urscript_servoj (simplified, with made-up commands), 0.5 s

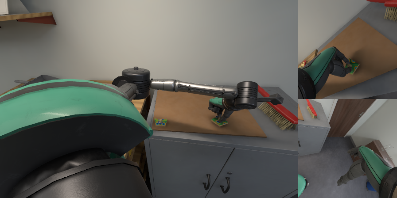R joints 109 96 -60 138 -82 94 -138, 320 -300 1204, -1 0 -100, 100 0 -1, 96, tips 15 -12 123, 21 106 124, 4 106 125, -13 107 122, -28 104 102. L joints 73 53 -76 106 40 -99 102, 520 277 940, -1 1 -100, -58 -81 0, 1, tips 15 -34 125, 16 -56 126, 7 -44 69, -10 -41 61, -21 -39 55. Torso joints 290. Base. Head 60 35. Camera 79 76 1359, 36 71 -60, 86 -50 -7
right: servoj([1.9067, 1.6806, -1.0440, 2.4074, -1.4375, 1.6394, -2.4022])
right: rq_move(0)
right: set_thumb([0.015, -0.012, 0.123])
right: set_index([0.021, 0.106, 0.124])
right: set_middle([0.004, 0.106, 0.125])
right: set_ring([-0.013, 0.107, 0.122])
right: set_little([-0.028, 0.104, 0.102])
left: servoj([1.2687, 0.9255, -1.3310, 1.8456, 0.7067, -1.7354, 1.7854])
left: rq_move(252)
left: set_thumb([0.015, -0.034, 0.125])
left: set_index([0.016, -0.056, 0.126])
left: set_middle([0.007, -0.044, 0.069])
left: set_ring([-0.010, -0.041, 0.061])
left: set_little([-0.021, -0.039, 0.055])
set_torso([0.290])
set_base([0.000, 0.000, 0.0000])
set_head([1.0488, 0.6056])

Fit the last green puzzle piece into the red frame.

right: servoj([1.9064, 1.6799, -1.0443, 2.4088, -1.4381, 1.6392, -2.4006])
left: servoj([1.3095, 1.1673, -1.2653, 2.0086, 0.8089, -1.7106, 1.6696])
left: rq_move(255)
left: set_thumb([0.015, -0.041, 0.122])
left: set_index([0.017, -0.049, 0.123])
left: set_middle([0.007, -0.044, 0.066])
left: set_ring([-0.010, -0.041, 0.060])
left: set_little([-0.021, -0.040, 0.054])
set_base([0.000, 0.000, 0.0001])
set_head([1.0475, 0.6056])
